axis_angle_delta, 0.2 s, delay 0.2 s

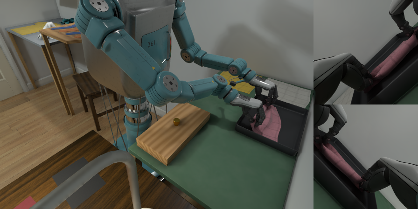R 596 36 41, 50 -6 -86, 87 0 50, 0, tips 15 37 124, 21 47 125, 6 48 124. L 623 210 40, 49 -7 -87, -85 15 -50, 0, tips 15 -31 124, 21 -43 123, 7 -46 125. Base. Camera 554 -647 552, -43 67 -60, 84 54 -1

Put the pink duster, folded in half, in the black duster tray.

right position: -0.5 0.0 -0.2; rotation: -0.91 0.10 -0.41 0.1; thumb: 0.3 2.7 -1.2; index: -0.3 -1.6 -0.8; middle: -0.1 -0.7 -0.3
left position: -0.5 0.1 -0.2; thumb: 0.3 -2.4 -0.9; index: -0.2 1.3 -0.7; middle: -0.2 0.8 -0.5
base: 0.0 0.0 0.0
